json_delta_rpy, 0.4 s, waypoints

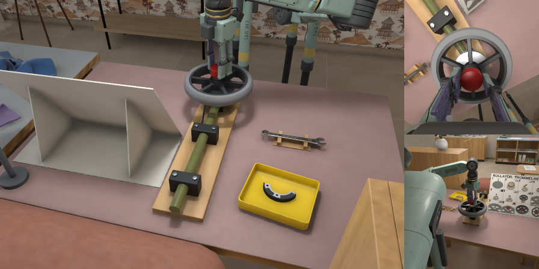R 558 -298 959, 0 0 -100, -80 -60 0, 41. Base. Camera 1403 -389 1459, -75 4 -66, 7 100 -3

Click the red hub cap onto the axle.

{"arm": {"position": {"x": 0.2, "y": 0.0, "z": -21.7}, "grip": 0.27}, "base": {"forward": -0.1, "left": 0.0, "turn_left": 0.0}}
